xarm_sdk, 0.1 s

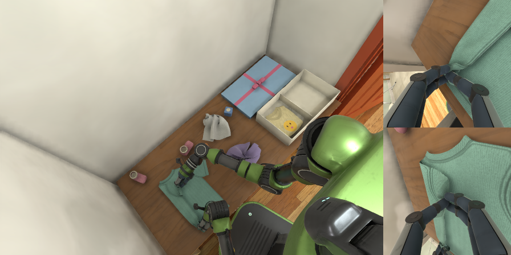R 534 -9 41, 15 56 -81, -21 -79 -58, 0, tips 0 -6 144, 12 4 146, -12 4 147. L 335 99 33, 14 63 -76, 33 -76 -56, 0, tips 0 5 144, 12 -3 147, -12 -5 146. Base. Camera 185 80 1257, 35 -29 -89, -83 -54 -15
right.set_servo_cartesian([534.0, -9.0, 40.6, -144.5, 0.0, -14.8])
right.set_gripper_position(0)
right.move_thumb(0.0, -5.7, 144.3)
right.move_index(11.5, 3.7, 146.4)
right.move_middle(-11.5, 3.9, 146.6)
left.set_servo_cartesian([334.8, 99.4, 32.7, -143.4, -18.5, 10.5])
left.set_gripper_position(0)
left.move_thumb(0.0, 5.3, 143.8)
left.move_index(11.5, -3.0, 146.6)
left.move_middle(-11.5, -4.6, 146.2)
base.move(0.0, 0.0, 0.0)

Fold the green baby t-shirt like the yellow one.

right.set_servo_cartesian([531.3, -15.7, 31.5, -142.6, 0.0, -14.9])
right.move_thumb(0.0, 15.2, 131.6)
right.move_index(11.5, -14.2, 136.3)
right.move_middle(-11.5, -14.9, 136.4)
left.set_servo_cartesian([333.2, 95.6, 29.4, -141.6, -18.4, 9.2])
left.move_thumb(0.0, -15.2, 131.9)
left.move_index(11.5, 15.6, 136.7)
left.move_middle(-11.5, 12.2, 137.9)
base.move(0.0, 0.2, 0.0)
